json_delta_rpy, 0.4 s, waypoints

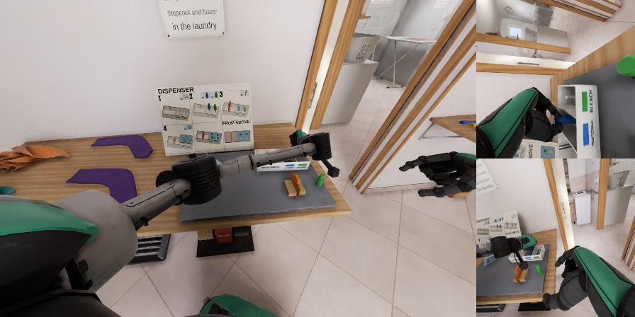R 495 -269 186, -13 75 -64, 98 18 1, 39, tips 15 9 124, 15 84 125, 6 43 74, -10 40 66, -21 39 59. L 657 28 70, 26 62 -74, -95 32 -7, 2, tips 14 -34 124, 16 -57 126, 7 -45 63, -10 -43 56, -22 -42 51. Base. Head 21 38. Camera 116 31 488, 69 28 -67, 36 -93 -3

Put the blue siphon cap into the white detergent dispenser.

{"right": {"position": {"x": 0.3, "y": 0.2, "z": -0.1}, "thumb": {"thumb_x": 0.0, "thumb_y": 0.2, "thumb_z": 0.0}, "index": {"index_x": 0.1, "index_y": 0.8, "index_z": 0.3}, "middle": {"middle_x": 0.0, "middle_y": 0.1, "middle_z": -0.1}, "ring": {"ring_x": 0.0, "ring_y": 0.0, "ring_z": 0.1}, "little": {"little_x": 0.0, "little_y": 0.1, "little_z": -0.5}}, "left": {"position": {"x": 0.8, "y": 1.1, "z": 1.8}, "rotation": {"roll": 0.0, "pitch": 0.0, "yaw": 0.1}, "grip": 0.06, "thumb": {"thumb_x": -0.2, "thumb_y": 3.3, "thumb_z": 0.3}, "index": {"index_x": -0.9, "index_y": -2.8, "index_z": 0.4}, "middle": {"middle_x": -0.8, "middle_y": 0.0, "middle_z": 0.1}, "ring": {"ring_x": -0.2, "ring_y": -0.2, "ring_z": -0.1}, "little": {"little_x": 1.0, "little_y": 0.2, "little_z": 0.3}}, "base": {"forward": -0.1, "left": 0.0, "turn_left": 0.0}}
